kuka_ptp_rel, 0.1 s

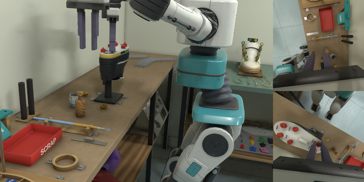R joints 107 -4 -87 76 -74 96 -119, 411 89 240, 0 0 -100, -34 94 0, 20. L joints 130 67 -105 103 110 -108 -53, 396 363 296, 0 0 -100, 100 0 0, 30. Torso joints 346. Base. Camera -19 1282 485, 24 -91 -32, -96 -27 4

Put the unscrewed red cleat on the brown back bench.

R: PTP_REL {A1 0.50, A2 0.28, A3 0.28, A4 -0.11, A5 0.41, A6 0.47, A7 0.69}
R: GRIP(0.4)
